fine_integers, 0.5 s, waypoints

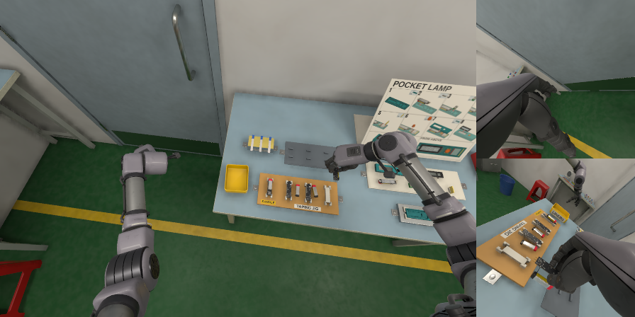R 393 -455 899, 1 -1 -100, 40 92 0, 13, tips 15 33 124, 22 61 125, 5 60 125, -12 43 56, -28 40 51. L 662 219 833, 3 20 -98, -93 -34 -10, 96, tips 15 12 123, 26 -105 124, 5 -106 125, -16 -106 122, -40 -102 103. Base. Camera 217 -17 1644, 40 -12 -91, -29 -96 0
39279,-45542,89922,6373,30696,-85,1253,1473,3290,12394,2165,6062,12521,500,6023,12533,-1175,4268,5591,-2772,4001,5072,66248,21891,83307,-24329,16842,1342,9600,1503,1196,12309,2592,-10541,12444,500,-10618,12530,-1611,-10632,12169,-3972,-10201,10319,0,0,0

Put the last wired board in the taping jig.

31952,-43353,88169,6644,30663,113,0,1567,4350,12068,2167,5491,12356,500,5460,12318,-1165,4272,5582,-2731,3929,5120,66313,21878,83345,-24315,16828,1330,9600,1500,1194,12310,2592,-10540,12445,500,-10616,12531,-1612,-10632,12169,-3972,-10201,10319,17,12,2
